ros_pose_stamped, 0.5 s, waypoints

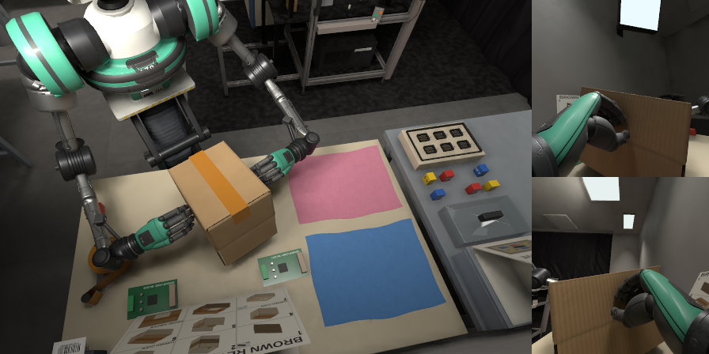R 466 -112 955, -21 90 -39, 45 44 78, 16, tips 15 30 125, 21 60 125, 4 62 125, -12 64 122, -28 66 109. L 466 112 950, -22 -90 -38, -46 44 -77, 16, tips 15 -31 124, 21 -61 125, 4 -62 125, -12 -64 122, -27 -66 109. Base. Camera 874 -120 1711, -42 29 -86, 57 82 0
right_pose: {position: {x: 0.4660, y: -0.1123, z: 0.9549}, orientation: {x: -0.140, y: -0.821, z: -0.510, w: 0.215}}
right_gripper: {position: 0.0158}
right_thumb: {thumb_x: 0.0150, thumb_y: 0.0305, thumb_z: 0.1245}
right_index: {index_x: 0.0210, index_y: 0.0603, index_z: 0.1249}
right_middle: {middle_x: 0.0042, middle_y: 0.0622, middle_z: 0.1246}
right_ring: {ring_x: -0.0123, ring_y: 0.0639, ring_z: 0.1217}
right_little: {little_x: -0.0278, little_y: 0.0662, little_z: 0.1093}
left_pose: {position: {x: 0.4660, y: 0.1123, z: 0.9497}, orientation: {x: 0.141, y: -0.820, z: 0.510, w: 0.220}}
left_gripper: {position: 0.0157}
left_thumb: {thumb_x: 0.0147, thumb_y: -0.0306, thumb_z: 0.1240}
left_index: {index_x: 0.0211, index_y: -0.0606, index_z: 0.1247}
left_middle: {middle_x: 0.0043, middle_y: -0.0619, middle_z: 0.1248}
left_ring: {ring_x: -0.0122, ring_y: -0.0636, ring_z: 0.1216}
left_little: {little_x: -0.0275, little_y: -0.0659, little_z: 0.1091}
base: {forward: 0.0000, left: 0.0000, turn_left: 0.000}

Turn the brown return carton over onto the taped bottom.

right_pose: {position: {x: 0.4656, y: -0.1074, z: 0.9742}, orientation: {x: -0.146, y: -0.811, z: -0.526, w: 0.213}}
right_gripper: {position: 0.0229}
right_thumb: {thumb_x: 0.0152, thumb_y: 0.0306, thumb_z: 0.1248}
right_index: {index_x: 0.0206, index_y: 0.0676, index_z: 0.1267}
right_middle: {middle_x: 0.0035, middle_y: 0.0688, middle_z: 0.1271}
right_ring: {ring_x: -0.0123, ring_y: 0.0640, ring_z: 0.1217}
right_little: {little_x: -0.0270, little_y: 0.0658, little_z: 0.1095}
left_pose: {position: {x: 0.4652, y: 0.1074, z: 0.9691}, orientation: {x: 0.143, y: -0.812, z: 0.522, w: 0.219}}
left_gripper: {position: 0.0226}
left_index: {index_x: 0.0210, index_y: -0.0668, index_z: 0.1264}
left_middle: {middle_x: 0.0043, middle_y: -0.0699, middle_z: 0.1275}
left_ring: {ring_x: -0.0121, ring_y: -0.0637, ring_z: 0.1216}
left_little: {little_x: -0.0277, little_y: -0.0652, little_z: 0.1092}
base: {forward: 0.0001, left: 0.0000, turn_left: 0.000}
